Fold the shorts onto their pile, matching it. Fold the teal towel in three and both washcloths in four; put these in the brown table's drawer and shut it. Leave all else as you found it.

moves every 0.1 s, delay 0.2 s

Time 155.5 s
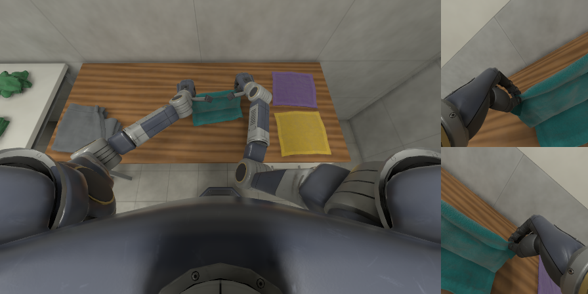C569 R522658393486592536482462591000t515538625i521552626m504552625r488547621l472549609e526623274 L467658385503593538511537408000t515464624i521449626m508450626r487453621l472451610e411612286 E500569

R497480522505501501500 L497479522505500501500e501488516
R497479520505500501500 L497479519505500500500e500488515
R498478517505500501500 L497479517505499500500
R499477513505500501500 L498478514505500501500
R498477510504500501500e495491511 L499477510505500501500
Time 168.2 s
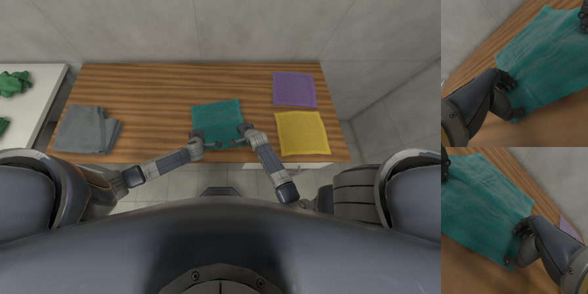C569 R529699345499600505481495598051t516510623i521577625m504576625r487576622l473577609e561632245 L475699336499600505512505401047t515485624i521423625m504423625r488424622l472423609e416623266 E500569

Rt501515496m500492499r500493500l500494500 Lt500493499i500505499m500506500r500507500l500507500
R501499499t498476505i500513502m500508502r500504500l500505500 Lt499505503i500501500m500505500r500509500l500509500
R501499498t497470506i500517502 L500499498t499509504i500499501m500503501r500507500l500507500
R500499497t498474505i500515502 L501499497t499508503r500505500l500505500
Ri500505500m500504500 Lt499516503i500493501m500495501r500494500l500494500
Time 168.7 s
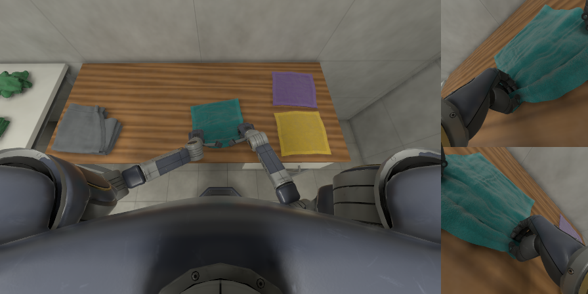C569 R530699344499600505481495598023t516532622i521569624m504571625r487573622l472575609e561632244 L475699336499600505512505401011t517461620i521436623m504433624r488433622l472431609e416623265 E500569

Rt500495501 L500500498t499520502i500487501m500488500r500487500l500487500
R501500498i500499500 Lm500489501
Lt499512501
L500500498t500508500
R500500498 Lt500506501
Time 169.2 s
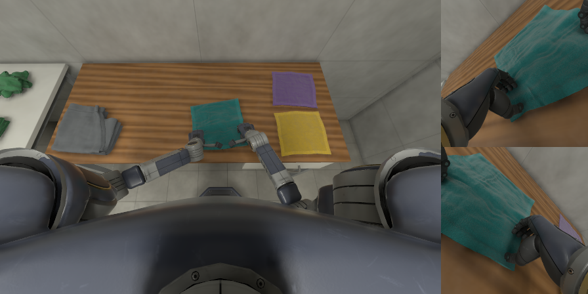C569 R530699344499600505481495598049t515514625i521578625m504578625r487578622l472580609e562631244 L475699336499600505512505401043t515481624i521423625m504423625r488423622l472421609e416623265 E500569

Rt500500499 L500500498
R500501498
R500501498 L501500498
R500500498
Rt501500500 Lt500501500
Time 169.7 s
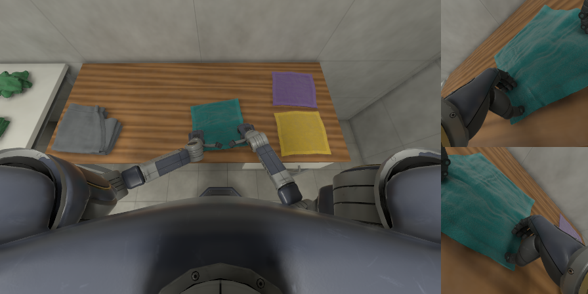C569 R530699344499600505481495598048t515515624i521578625m504578625r487578622l472580609e563631244 L475699335499600505512505401049t515486625i521422625m504422626r488422622l472420609e415623265 E500569

hold
Rt501500501 Lt501500500
hold
R500496499500500501500t501494501i500505500m500505500r500506500l501503500 L500497499500500499500t501505499i500495500m500495499r500494500l501495500
R501489500499500503500t501493500 L499490500500500497500t501506499
R501485502498500504500t500494500 L499485501500500496500m500496500l500495500
R500484504498500504500t499499500l500503500 L499484503500500495500t500501500
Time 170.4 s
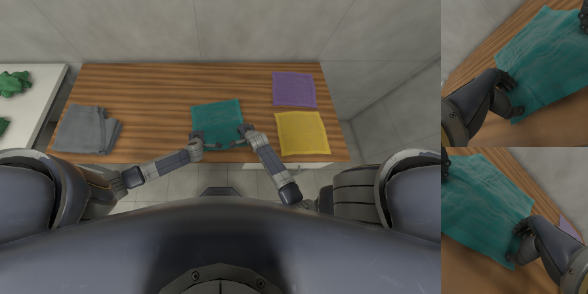C569 R530698343499600505481495598049t515515625i521578625m504578625r487579622l473581609e564631244 L475698335500600505512505401050t515487625i521421625m504421626r488421622l472419609e415623265 E500569

R499488506499500503500 L498488506500500496500t500498500
R499494510l499502500 L498494509t500498501
R498498513499500500500 L498498513499500499500
R497499516e446499512 L497499517499500500500
R496499520e443495520 L496499521
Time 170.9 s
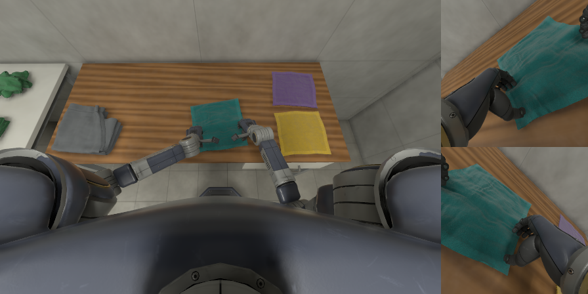C569 R529692347493600503481496598057t515510625i521582625m504582625r487584622l473585609e558632245 L474692338507600504512503401058t515490624i521417625m504417625r488416622l472414609e411621266 E500569

R495500523 L496499525
R497499526500500500500 L496499526500500500500e503495520
R497498526 L496499525
R497498523 L497499522
R498499518500500499500 L498499517
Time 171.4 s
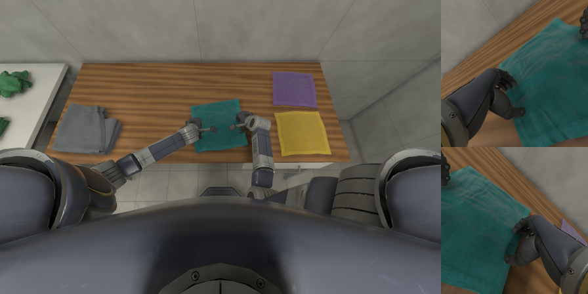C569 R527692359492600501481498598057t515510625i521583625m504582625r487584622l472585609e532629257 L473692350507600503512502401057t515490625i521417625m504417625r488416622l472414609e414620274 E500569

R499499511 L498498511500500500500
hold
L500499500
hold
R500499499
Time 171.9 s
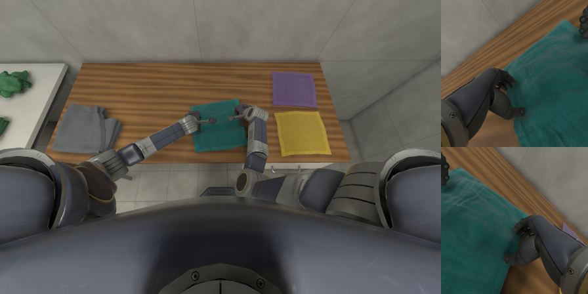C569 R526692367493600500481498598057t515510625i521583625m504582625r487584622l472585609e526625266 L471692358507600502512501401057t515490625i521417625m504417625r488416622l472414609e415618279 E500569

R500500500 L500501498
R500503500 L500503498
R500505499501499501500 L501505497501499500500
R500507499 L501507496
R501508500501499500500 L501508496502499500500
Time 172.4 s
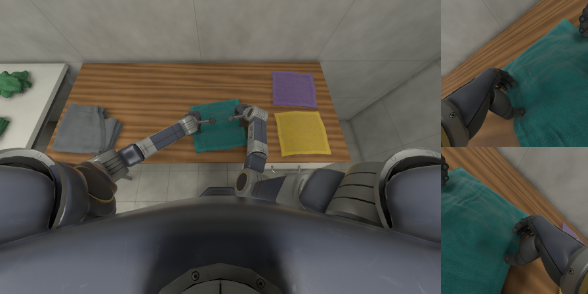C569 R526692367493600501481498598057t515510625i521583625m504582625r487584622l472585609e526625267 L471692358507600502512501401057t515490625i521417625m504417625r488416622l472414609e415618279 E500569

R501508500502500500500 L501508497
R500509499 L500509498
R500509499501499500500 L500509499
R500507500 L500507499
R501505499 L501504499
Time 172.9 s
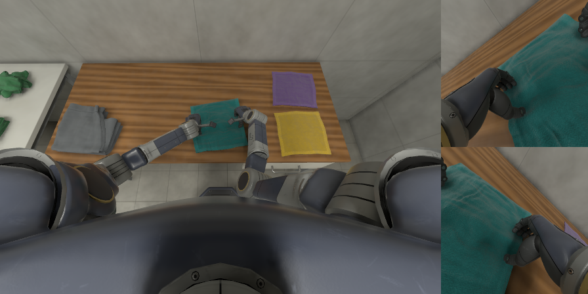C569 R526697368493600503480496598057t515510625i521583625m504582625r487584622l472585609e527626267 L471697357507600504514504401057t515490625i521417625m504417625r488416622l472414609e417620277 E500569

R500503499 L501504499m500499500
L500504499500500500500e501499503
Rm500501500 L500503499e500499503
R501503499t500501499m500501500r500500499 Le500500502
Ri500501500m500502501 Lt500499499i501499500
